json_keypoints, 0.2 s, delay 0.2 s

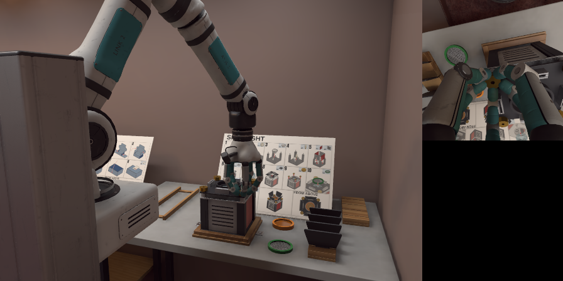R 484 -197 957, 0 0 -100, 91 42 0, 19, tips 0 -17 145, 16 -7 145, 10 14 146, -10 15 146, -16 -6 145. Base. Camera -399 -443 1262, 92 36 -17, 36 -93 -1
{"arm": {"points": [483.3, -196.8, 1077.4, 466.0, -204.9, 957.3, 501.6, -188.3, 957.5], "thumb": [0.0, -17.0, 145.2], "index": [15.9, -6.8, 145.3], "middle": [10.4, 14.4, 145.7], "ring": [-10.2, 15.0, 146.0], "little": [-16.5, -5.9, 145.1]}, "base": [0.0, 0.0, 0.000]}

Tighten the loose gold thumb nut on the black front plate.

{"arm": {"points": [484.0, -196.8, 1078.7, 473.0, -192.3, 958.7, 495.6, -201.9, 958.7], "thumb": [0.0, 1.0, 133.8], "index": [-8.9, 3.4, 127.4], "middle": [-6.1, -8.3, 127.4], "ring": [5.8, -9.9, 126.0], "little": [8.4, 3.3, 127.6]}, "base": [-0.2, 0.2, 0.000]}
